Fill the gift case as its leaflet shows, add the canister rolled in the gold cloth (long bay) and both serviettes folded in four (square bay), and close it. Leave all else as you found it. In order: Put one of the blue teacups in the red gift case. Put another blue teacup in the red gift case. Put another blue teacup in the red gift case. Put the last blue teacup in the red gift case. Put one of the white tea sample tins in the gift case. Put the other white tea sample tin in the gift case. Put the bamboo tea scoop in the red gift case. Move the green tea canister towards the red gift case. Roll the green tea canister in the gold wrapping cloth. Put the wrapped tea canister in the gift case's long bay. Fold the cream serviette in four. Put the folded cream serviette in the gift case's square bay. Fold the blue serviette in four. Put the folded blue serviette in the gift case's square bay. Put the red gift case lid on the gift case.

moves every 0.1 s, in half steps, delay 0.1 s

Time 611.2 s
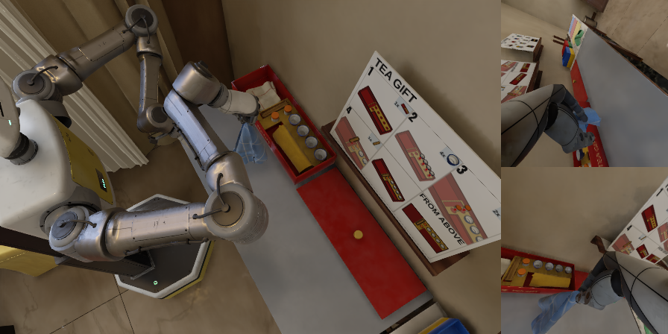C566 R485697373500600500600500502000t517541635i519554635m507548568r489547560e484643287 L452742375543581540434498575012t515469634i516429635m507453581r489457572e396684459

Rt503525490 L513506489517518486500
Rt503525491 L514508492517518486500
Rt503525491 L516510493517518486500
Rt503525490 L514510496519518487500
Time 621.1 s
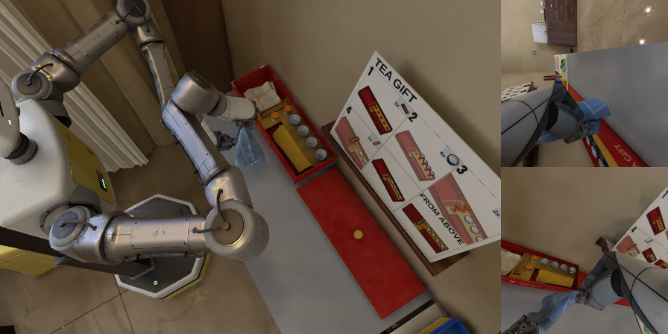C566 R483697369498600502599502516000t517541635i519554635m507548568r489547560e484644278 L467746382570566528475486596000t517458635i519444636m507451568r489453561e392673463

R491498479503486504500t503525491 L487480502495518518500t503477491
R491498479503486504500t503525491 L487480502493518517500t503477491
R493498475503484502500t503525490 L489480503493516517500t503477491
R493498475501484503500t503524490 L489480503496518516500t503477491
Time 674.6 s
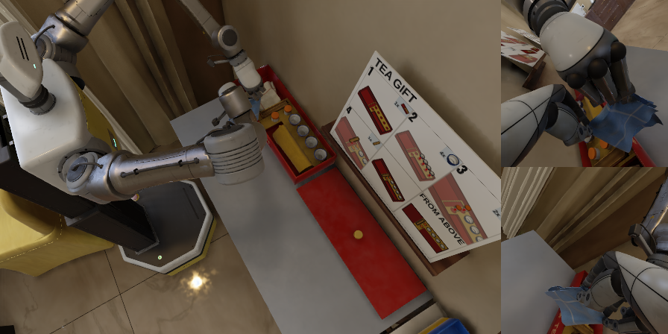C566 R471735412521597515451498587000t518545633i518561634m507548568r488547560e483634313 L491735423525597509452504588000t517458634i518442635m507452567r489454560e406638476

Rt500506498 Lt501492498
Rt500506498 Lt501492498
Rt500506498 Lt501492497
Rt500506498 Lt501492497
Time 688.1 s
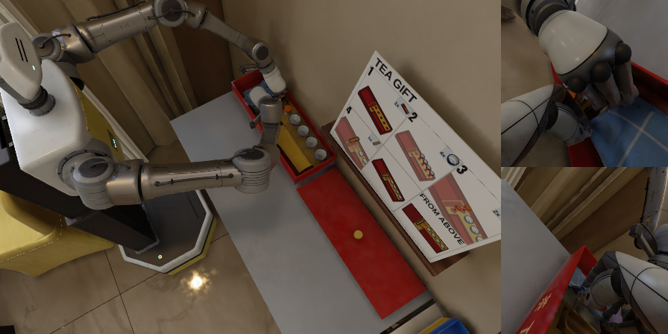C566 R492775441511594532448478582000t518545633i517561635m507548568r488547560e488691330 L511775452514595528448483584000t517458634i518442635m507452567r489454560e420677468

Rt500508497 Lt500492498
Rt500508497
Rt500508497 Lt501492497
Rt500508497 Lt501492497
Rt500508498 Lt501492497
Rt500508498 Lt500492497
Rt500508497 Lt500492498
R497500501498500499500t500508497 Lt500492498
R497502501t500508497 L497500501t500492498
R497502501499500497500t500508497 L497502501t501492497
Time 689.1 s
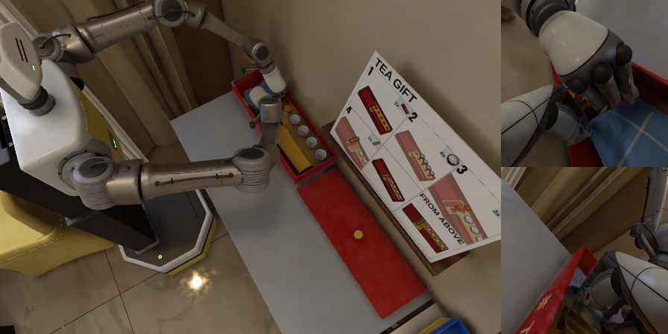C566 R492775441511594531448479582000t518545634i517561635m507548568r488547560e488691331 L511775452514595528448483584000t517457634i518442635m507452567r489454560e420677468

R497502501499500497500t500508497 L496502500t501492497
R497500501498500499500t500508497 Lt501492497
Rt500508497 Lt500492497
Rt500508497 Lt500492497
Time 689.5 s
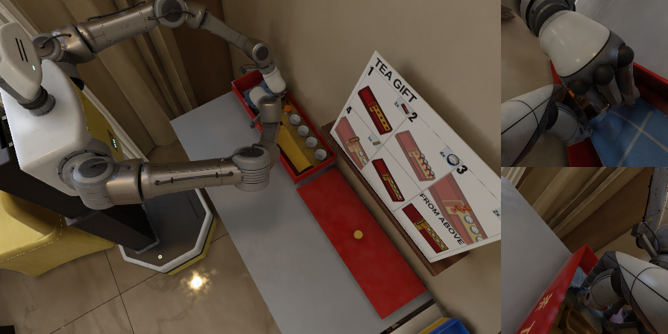C566 R492776441512594531447480583000t518545634i517561635m507548568r488547560e487691331 L511775452514595528448483584000t517458634i518442635m507452567r489454560e420677468

Rt500508497 Lt500492497
R498498499t500508497 Lt500492498
Rt500506498i501493498r500499500 Lt500493498i501507498m500500501
Rt499500499i500498499m499501503r501498504 Lt500498499i500501499m500502503r500502504
Rt498491500i499505500m500497507r500499507 Lt499505500i499494500m500501507r500501506
Rt498488501i499507501m499498511r500498509 Lt499508500i499491500m499501510r500503508
Rt498489501i499507501m500499508r500498507 Lt499508501i499491501r500502507
Rm500501505 Lm500500505r500501505
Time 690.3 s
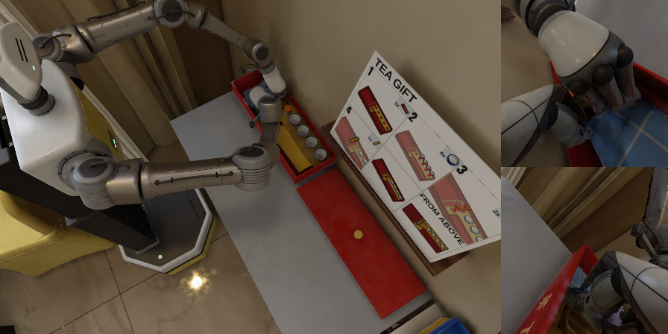C566 R492776441512594531447480583002t516538634i517565635m507546575r489545567e487691331 L511775452514595528448483584000t517462634i517438635m507453575r489456566e420677468

Rt500498500
hold
Lm500500501
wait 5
R496492500498500499500 L497492498
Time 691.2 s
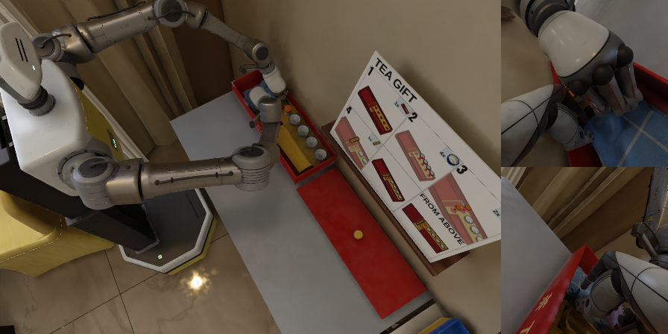C566 R492776441512594531447480583010t516532634i516569635m507547580r489543571e487691331 L511775452514595528448483584007t516466634i517433636m507453580r489457571e420677468

R494484499 L494486499498500499500
R492476498497502498500 L491476500497502498500
R490472497495502497500 L489472499494502499500
R489468499493502496500 L489468499494502499500
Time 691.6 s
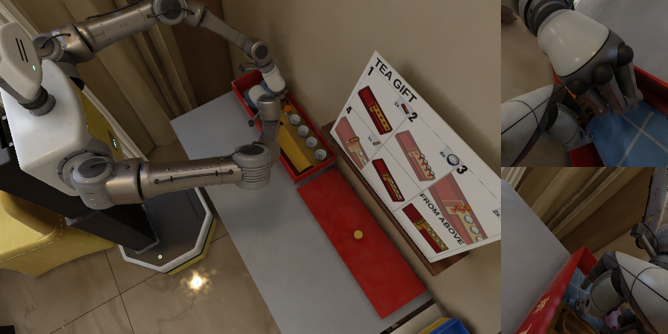C566 R491773441513595529448481583010t516532634i516569635m507547580r489543571e488687332 L510773452515595526448485584007t516466634i517433636m507453580r489457571e419675469

R488468500493502496500 L488470500495502497500
R490468501495502497500 L490470501495502497500
R490470501495500497500 L492470502495502497500
R489470503493500496500 L491468504495502497500
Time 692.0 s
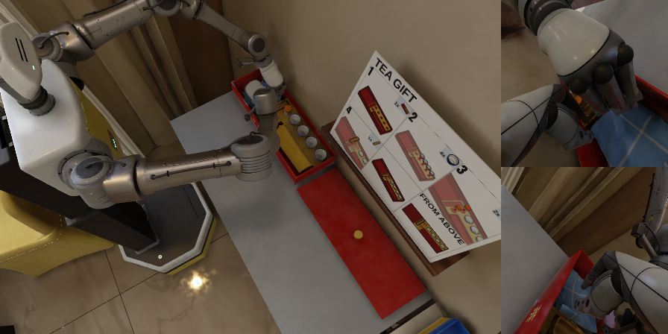C566 R490767441516596525449486585010t516532634i516569635m507547580r489543571e489677334 L509767451517596522449489585007t516466634i517433636m507453580r489457571e416671474

R488468505493502496500 L490468506495500497500
R488468505493502496500 L488470505495500497500
R488468505493502496500 L490470506495502497500
R490474506 L491474504494502499500
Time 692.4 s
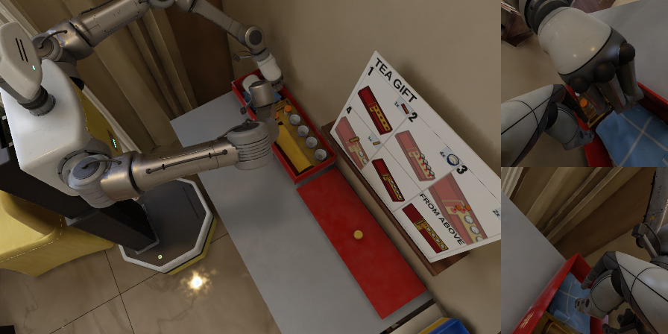C566 R488760441519596520449492586010t516532634i516569635m507547580r489543571e488667338 L507760452519596519450493586007t516466634i517433636m507453580r489457571e413667478

R494482503497502498500 L493482505
R496490500
L498496499
hold
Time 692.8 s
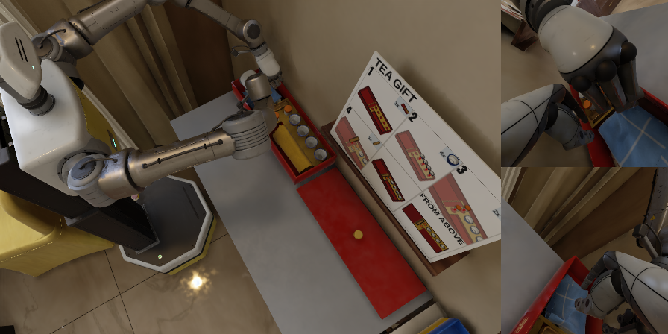C566 R487757442521596517450495587010t516532634i516569635m507547580r489543571e487661341 L506757453520597516450496587007t516466634i517433636m507453580r489457571e411666480

hold
R497500501498500499500t500502500i500499500 L491484504497498496500
R497502505497500498500t501505500i501495500 L481470510496498495500
R495504509493500496500 L469456519492496493500
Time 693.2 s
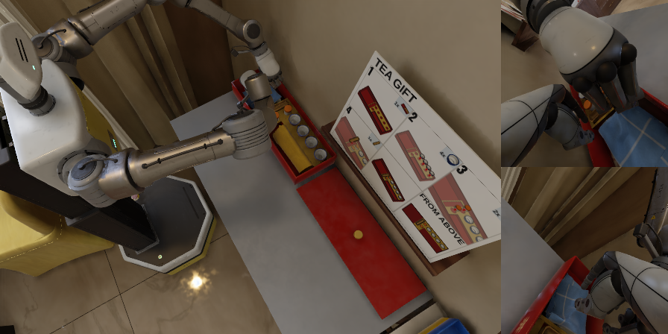C566 R487757442521596516450496587009t516533634i517569635m507547580r489543571e486660342 L506755454521597515449498586007t516466634i517433636m507453580r489457571e408664483

R495506509491502495500t501504500i501495500 L461450524489494491500
R497506510491502495500t501504500i500495500 L456452526488492493500
R499508511493502496500i500495500 L452460524489492496500
R500510509495502497500t500504500i500495500 L451468523490490497500
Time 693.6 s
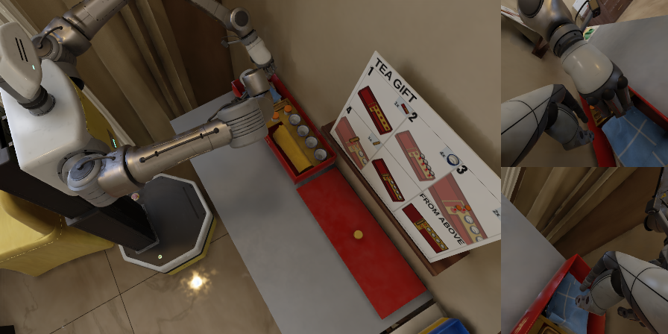C566 R487758444523597511451502587001t516538634i518563636m507547580r489543571e484658348 L499746458525596510446506584007t516466634i517433636m507453580r489457571e399659491

R501510507495502497500t501504500i501495500 L446474522491488500500
R501512507495502497500i501495500 L440476521493486501500
R500514509496502495500t500504500 L435478521493486501500
R500514509496502495500t500501500i500498499 L432482519493486501500
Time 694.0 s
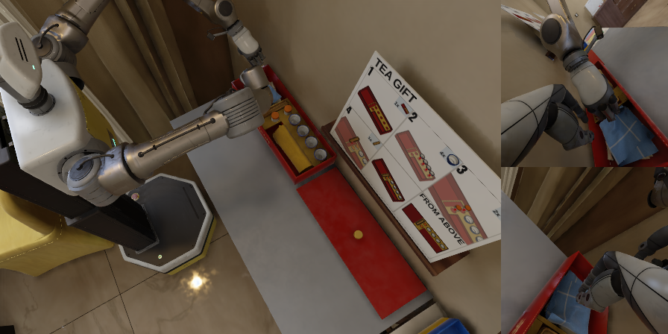C566 R487761446525597507452506588000t517542634i518557636m507547580r489543571e482657354 L487740463526596506439512578007t516466634i517433636m507453580r489457571e386655499

R501514507495502497500t501505498i501493498m500500499r500500499 L433484517493486501500
R501514507497502498500i501494498m500500496r500500497 L432486515493486501500
R502516505497500498500 L431488512494486503500
R494494499502498501500t500504499m500500497r500500497 L497500498500500500500
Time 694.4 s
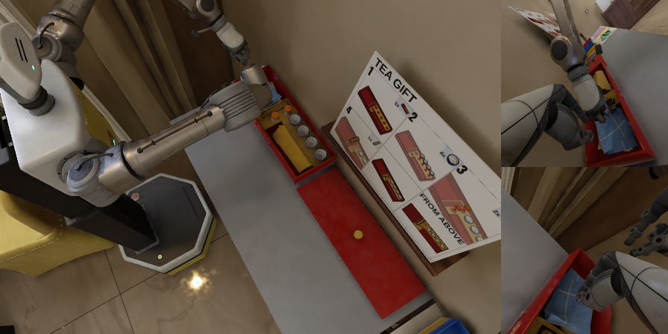C566 R488765448527596503454510588000t517543634i518555636m507547578r489543570e479658359 L476737466526596504433515572007t516466634i517433636m507453580r489457571e374652505

Rt501506499i500498499r500501498 L497498498
Rt501506499i500499500r500501499
Rt501505499i500501500m500500501r500500501
R500498500t501504499i500501500m500500502r500500502
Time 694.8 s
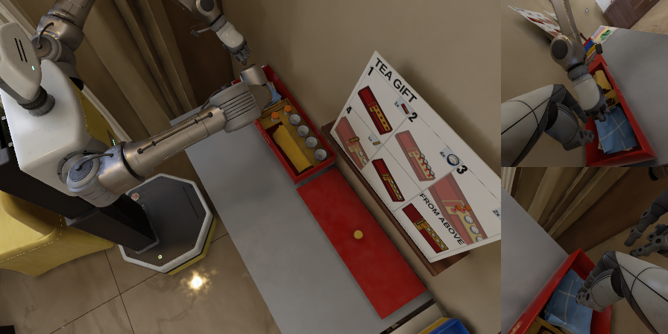C566 R487764448527596504453509588000t517541635i518553635m507547575r489544567e480658358 L476737467526596504433515572007t516466634i517433636m507453580r489457571e373652505

Rt501504499i500499500
Rt501503499i500501500m500500502r500500502
R498502499t501504499i500499500
R498504499t501506498i501496498m500500499r500500499
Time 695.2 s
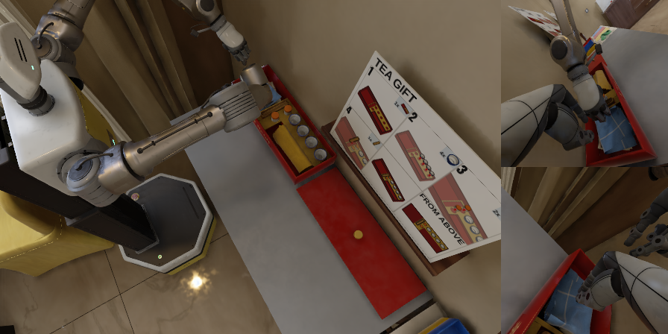C566 R487764448527596504453510588000t517542635i518556636m507547578r489544569e480658358 L476737467526596504433515572007t516466634i517433636m507453580r489457571e373652505

R500506500498502499500m500500497r500500497
R500506500
R500508500t501504499m500500498r500501498
R500508500m500500498 L499498497
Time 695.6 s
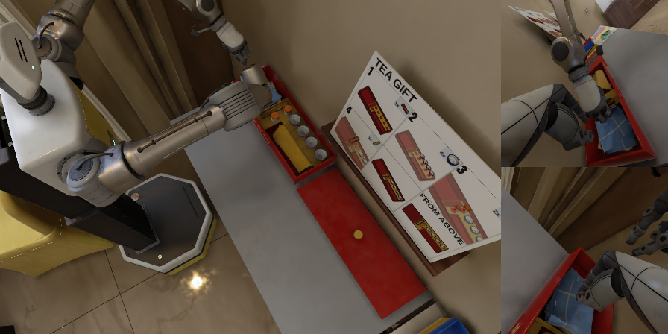C566 R487766449527596503454510588000t517544634i519557635m507547575r489544567e479660359 L476737467526596504433515572007t516466634i517433636m507453580r489457571e374652505

R500506500
R498506499r500500499
R498508499
R500508500
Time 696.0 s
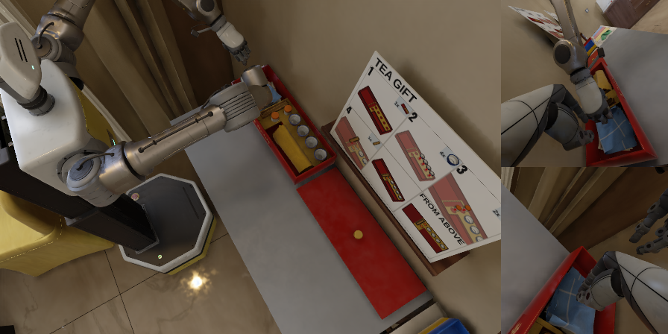C566 R488768449527596503454510588000t517544634i519556635m507547574r489545566e479661360 L476737466526596504433515572007t516466634i517433636m507453580r489457571e374652505

R500506500499500497500t501503499
R500506500i501496499
R500506500
R500508500i500496499
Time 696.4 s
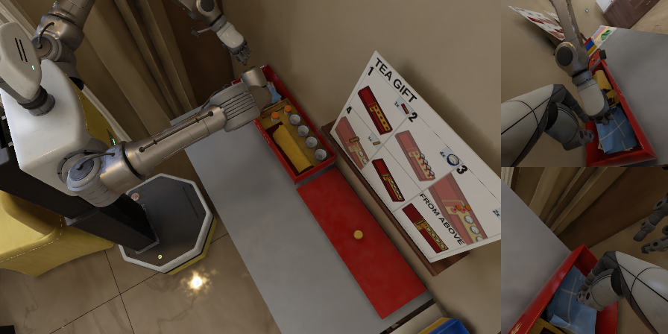C566 R488770449528596502454511588000t517544634i519557635m507547574r489545565e479662361 L476737466526596504433515572007t516466634i517433636m507453580r489457571e374652505

R498508499
R498508499
R500506500
R500506500498500499500
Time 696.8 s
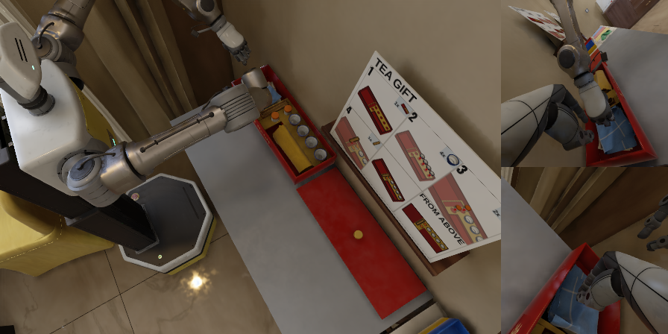C566 R488772449528596502454511588000t517544634i518557636m507547574r489545565e479664361 L476737466526596504433515572007t516466634i517433636m507453580r489457571e374652505

R500506500
R500506500
R498508499
R497508501500502500500
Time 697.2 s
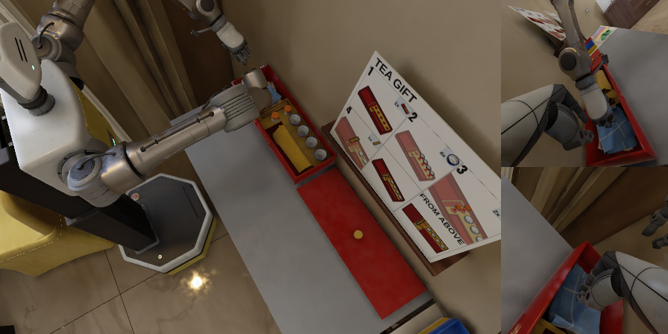C566 R489774450528596502454512588000t517544634i518556636m507547574r489545565e478666362 L476737466526596504433515572007t516466634i517433636m507453580r489457571e374652505

R499506502i501497499
R500506500
R498508499
R498508499
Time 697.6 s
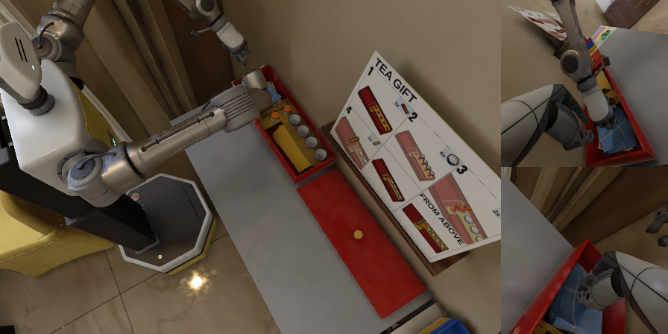C566 R489775450528596501455512588000t517544634i519557636m507547574r489545565e478667363 L476737466526596504433515572007t516466634i517433636m507453580r489457571e373652505

R500506500
R500506500498500499500
R500508500
R500506500
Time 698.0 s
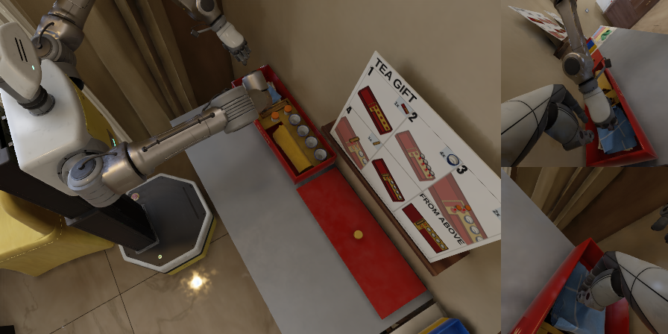C566 R489778451528596501455513588000t517544634i519557636m507547574r489545565e478669364 L476737466526596504432515572007t516466634i517433636m507453580r489457571e373652505

R500506500t500502499
R500508500
R498508499
R498508499
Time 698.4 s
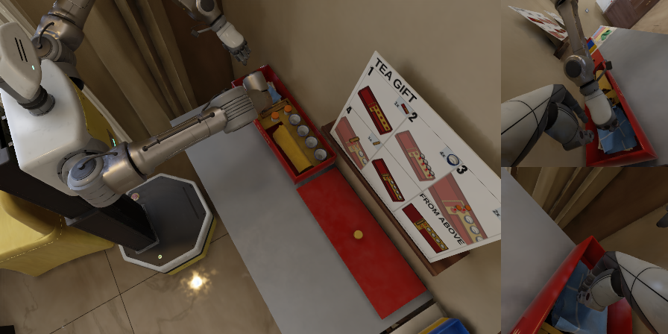C566 R489779451528596500455513588000t517543634i519557636m507547574r489545565e477671364 L476737466526596504433515572007t516466634i517433636m507453580r489457571e373652505

R500506500499500497500
R500506500
R500504500
Rt501504499i501494498
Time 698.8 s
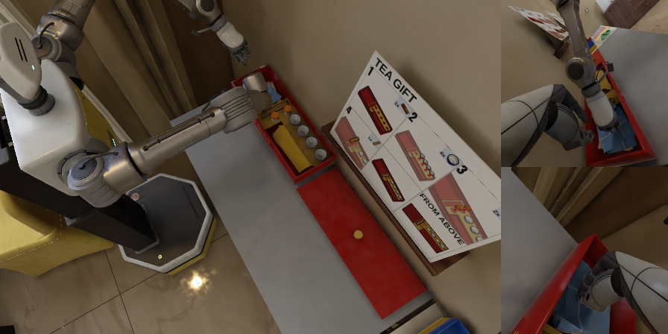C566 R489781451529596500455514588000t517543634i519556636m507547574r489545565e477672365 L476737466526596504433515572007t516466634i517433636m507453580r489457571e373652505

Rt501507498i501491497m500500499r500500499
Ri501491497m500501498r500501498
Rt502508498m500501497r500501498
Ri501491497r500501498
Rm500500498
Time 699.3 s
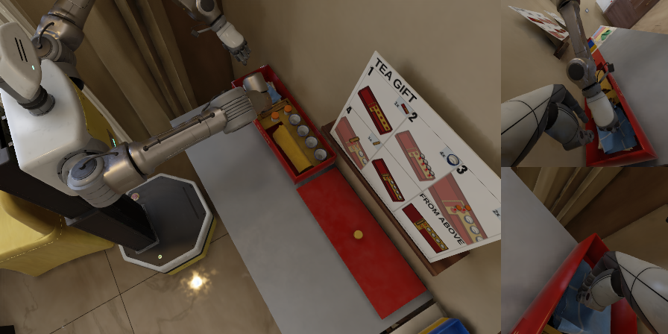C566 R489782451529596500455514588000t517544634i519555636m507548571r489546563e477673365 L476737466526596504433515572007t516466634i517433636m507453580r489457571e373652505

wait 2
Rt501509498i501490497
Rt501509498
R499498497t501509498
R500498496t501511497i501491497
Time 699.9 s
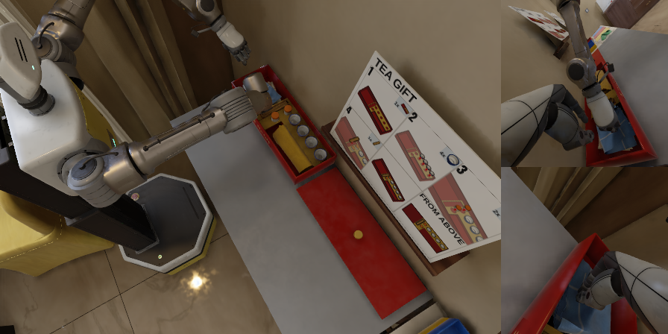C566 R489782451529596500455514588000t517543635i519554635m507548570r489546562e477673365 L476737466526596504433515572007t516466634i517433636m507453580r489457571e373652505

Rt501511497
Rt501512497i501491497
Rt501511497
hold
Le509498496
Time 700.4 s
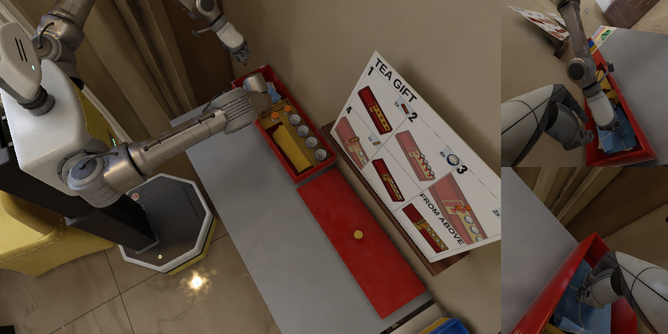C566 R490782451529596500455514588000t517543636i518554635m507548570r489546562e477673365 L476737466526596504432515572007t516466634i517433636m507453580r489457571e373652505

Le511488492
Le516480488
Le517476486
Le517478486
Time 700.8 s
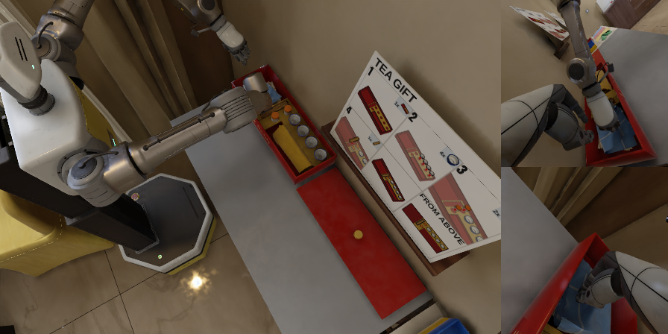C566 R489782451529596500455514588000t517543636i518554635m507548570r489546562e477673365 L476737467526596504433516572007t516466634i517433636m507453580r489457571e374649504

Le514478487
Le517480486
Le517480486
Le518480485
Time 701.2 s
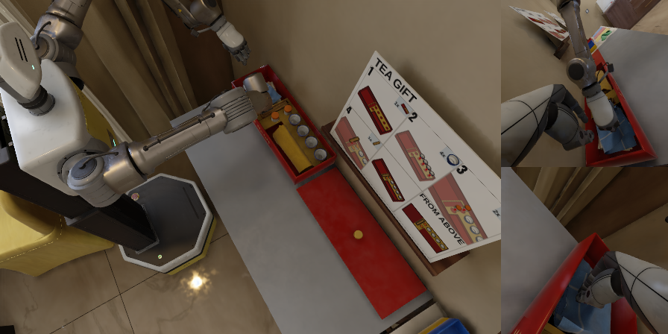C566 R490782451529596500455514588000t517543636i518554635m507548570r489546562e477673365 L476737467526596504433516572007t516466634i517433636m507453580r489457571e377643501

Le519480483
Le522476480
Le524472477
Le531466469
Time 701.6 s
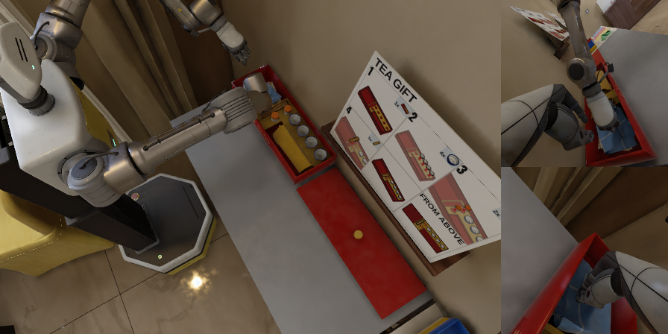C566 R490782451529596500455514588000t517543636i518554635m507548570r489546562e477673365 L476737467526596504433516572007t516466634i517433636m507453580r489457571e378639499

Le538462462
hold
hold
hold
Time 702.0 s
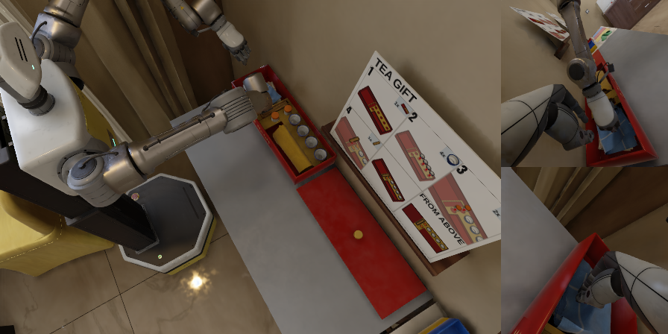C566 R490782451529596500455514588000t517543636i518554635m507548570r489546562e477673365 L476737467527596504433516572007t516466634i517433636m507453580r489457571e383633494

hold
R498498499
R499498502
R498498503
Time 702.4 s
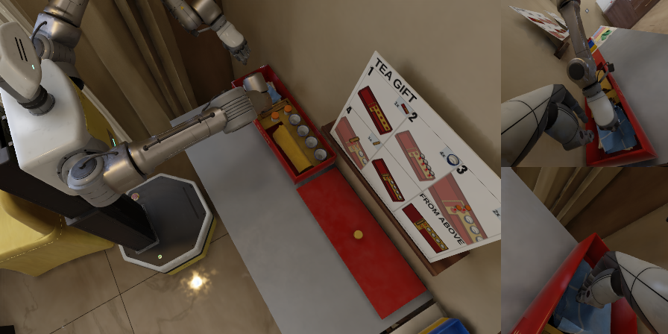C566 R489782451529596500455514588000t517543636i518554635m507548570r489546562e477673365 L476737467526596504433515572007t516466634i517433636m507453580r489457571e383633494

R496498507
R498498508
R498498508
R496498507
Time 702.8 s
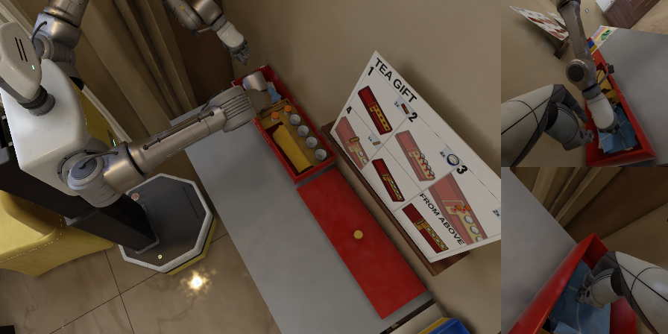C566 R489782453529596500455514588000t517543636i518554635m507548570r489546562e476673367 L476737467526596504433515572007t516466634i517433636m507453580r489457571e383633494

R496498507
R498498508
R498498508
R496498507
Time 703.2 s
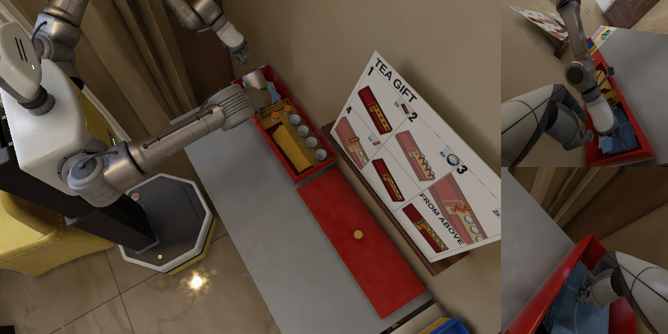C566 R489782455529596500455514588000t517543636i518554635m507548570r489546562e475674369 L476737467526596504433515572007t516466634i517433636m507453580r489457571e383633494

R497498505502500501500
R499498506
R499498506
R497498505
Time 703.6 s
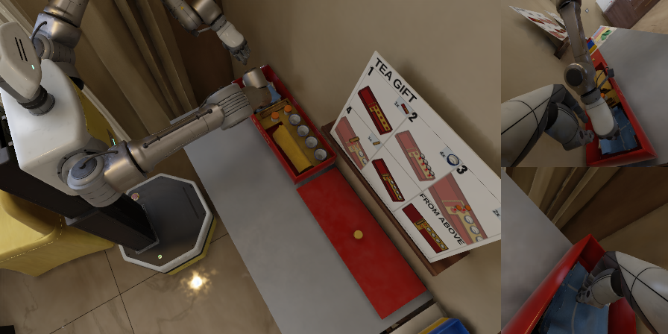C566 R489782457529596500455513588000t517543636i518554635m507548570r489546562e474675370 L476737467526596504433515572007t516466634i517433636m507453580r489457571e383633494

R496498503
hold
hold
R499498497
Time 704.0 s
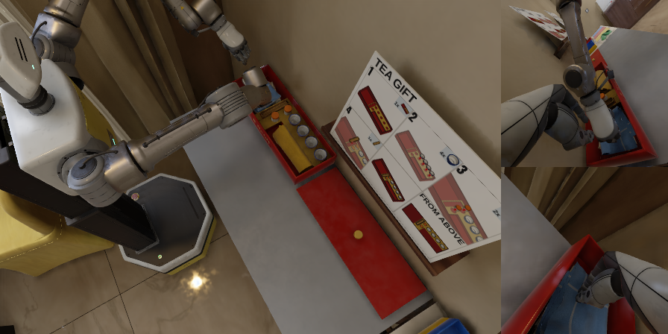C566 R488782459529596500455513588000t517543636i518554635m507548570r489546562e473676371 L476737467526596504433515572007t516466634i517433636m507453580r489457571e383633494

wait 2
R499488493505498503500
R502472485512496507500
R507450467519496511500
R511434451523496513500
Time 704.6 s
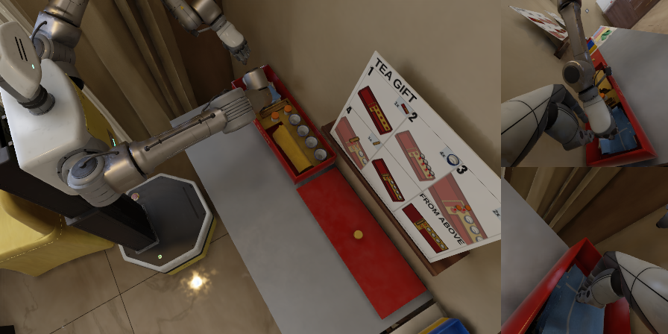C566 R488778457526596506453507588000t517543636i518554635m507548570r489546562e476675366 L476737467526596504433515572007t516466634i517433636m507453580r489457571e383633494

R514426442521502512500
R513428436516512512500t501503499i500501500m500500502r500499501
R511430435511522513500m500499505r500498504
R510436432507528513500m500499507r500498506
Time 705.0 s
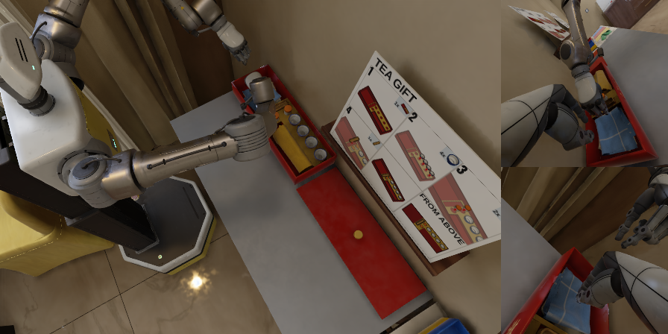C566 R491763446519596519457491590000t517542636i518555635m507548571r489545563e486671344 L476737467526596504433515572007t516466634i517433636m507453580r489457571e383633494

R509446431505530512500m500499506r500499506
R506458432504532509500m500500505r500500504
R505466434501532507500r500500503
R502470435498532508500
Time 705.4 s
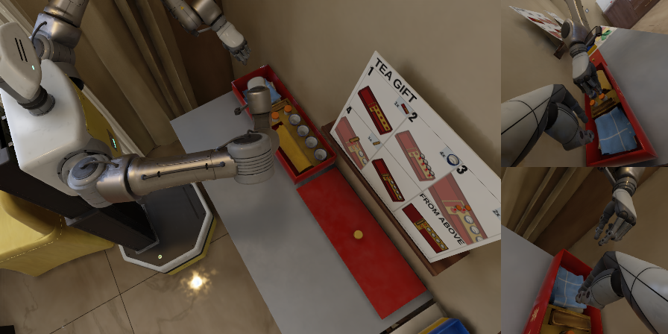C566 R493752429516597518483485597000t517542636i518554635m507547579r489544570e490660322 L476737467526596504433515572007t516466634i517433636m507453580r489457571e383633493

R501474436498532508500 L497500498
R504478436498534508500i500501500
R509482434500534509500m500500501
R515488433501532507500t501503499
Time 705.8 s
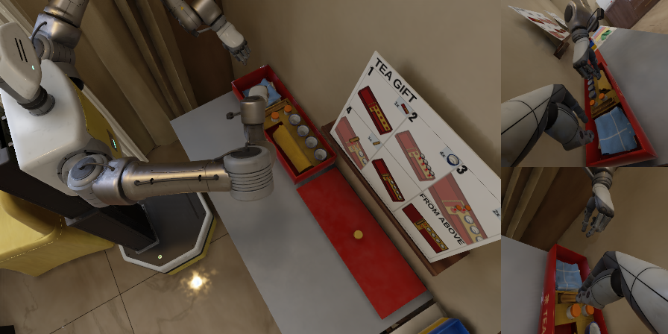C566 R494747417514598514506485599000t517542636i518554635m507547579r489544571e489655313 L476737467526596504433515572007t516466634i517433636m507453580r489457571e383633494

R520494431500532504500e493492450
R525498431500532504500e492492452
R526500430502532505500e491498447
R529500424502532505500
